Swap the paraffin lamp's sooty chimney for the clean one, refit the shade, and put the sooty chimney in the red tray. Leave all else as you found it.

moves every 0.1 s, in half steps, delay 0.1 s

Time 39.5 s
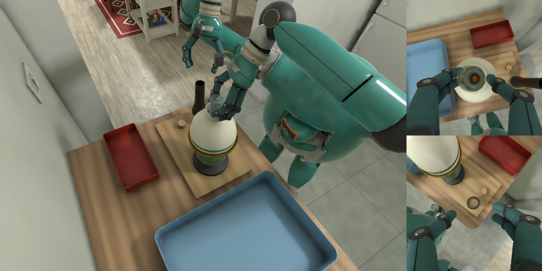C553 R502618405488594468406500535065t500458646i512541646m488541647e491616473 L512611354453586481476508597043t500530645i512473647m488467647e589578313

hold
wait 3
L500500500
L500504500
L502506501
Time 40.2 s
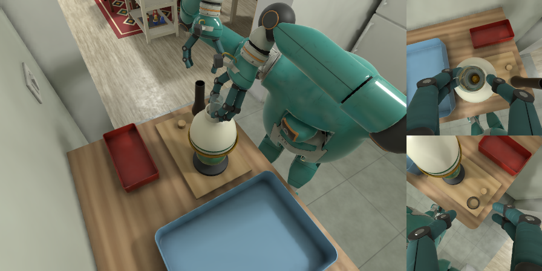C553 R502618405488594468406500535065t500458646i512541646m488541647e491616473 L512611354453586481476508597043t500530645i512473647m488467647e589578312

L502506501
L500506500
L500508500500502500500
L500498500500500500500
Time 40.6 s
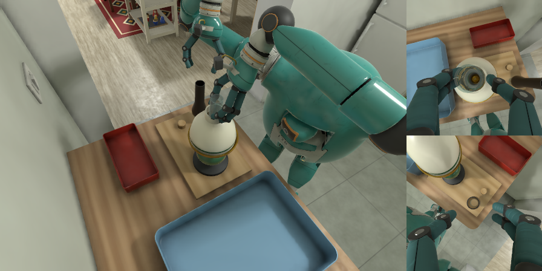C553 R502618405488594468406500535065t500458646i512541646m488541647e491616473 L512613354453586481476508597043t500530645i512473647m488467647e589579312

L500498500
hold
hold
hold
hold
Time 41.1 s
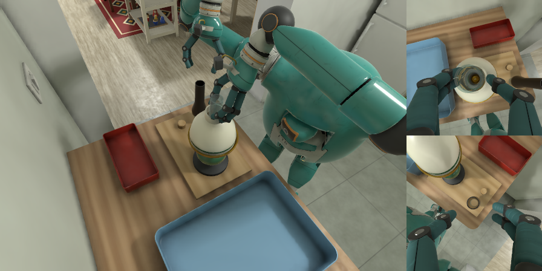C553 R502618405488594468406500535065t500458646i512541646m488541647e491616473 L512613354453586481476508597043t500530645i512473647m488467647e589579312

Rt500501500i500499500m500499500 Li500504500m500517496
Rt500505500i500495500m500495500 L500498500500502500500t500494499i500502500m500508499
Lt500501500i500499500m500500501
Rt500505500i500495500m500495500 L500496500t500502500i500498500m500499500
R500502500t500505500i500495500m500495500 L502492501t500503500i500497500m500498500
R500512496t500505500i500495500m500495500 L504484502t500503500i500495500m500497499
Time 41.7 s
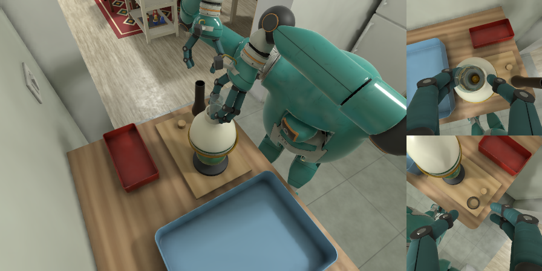C553 R502618405488594468406500535056t500463646i512536647m488536647e491616473 L512612354453586482477508597046t500532645i512472647m488465647e589579312

R498524490t500503500i500498500m500498500 L507474503t500508500i500489500m500492499
R495540487t500507498i500495499m500494499 L511456505t500516500i500481500m500484500
R494552482t500503500i500498500m500498500 L517438507t500516500i500483500m500487500
R494554482t500499500m500499500 L526432511m500493500
